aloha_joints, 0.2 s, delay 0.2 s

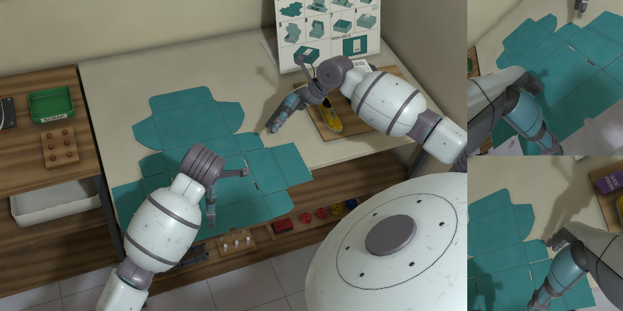R joints 86 48 -64 81 91 -72 72, 795 -221 906, -31 76 -57, 63 -28 -73, 119, tips 21 -14 152, 30 130 154, 6 130 155. L joints 58 24 -40 116 31 -107 42, 619 52 875, -29 4 -96, -95 13 29, 119, tips 21 14 152, 30 -130 154, 6 -130 154. Torso joints 465. Base. Camera -12 283 1995, 54 -26 -80, -35 -94 7
[1.017, 0.421, -0.695, 2.027, 0.537, -1.870, 0.727, 1.00, 0.021, 0.014, 0.152, 0.030, -0.130, 0.154, 0.006, -0.130, 0.154, 1.494, 0.845, -1.117, 1.412, 1.591, -1.250, 1.264, 1.00, 0.021, -0.014, 0.152, 0.030, 0.130, 0.154, 0.006, 0.130, 0.155, 0.465, 0.000, 0.000, 0.000]

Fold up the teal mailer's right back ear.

[1.017, 0.348, -0.778, 2.022, 0.484, -1.889, 0.792, 1.00, 0.021, 0.013, 0.152, 0.030, -0.130, 0.154, 0.006, -0.130, 0.154, 1.394, 0.856, -1.041, 1.360, 1.799, -1.130, 1.542, 1.00, 0.021, -0.014, 0.152, 0.030, 0.130, 0.154, 0.006, 0.130, 0.155, 0.465, 0.000, 0.000, 0.000]
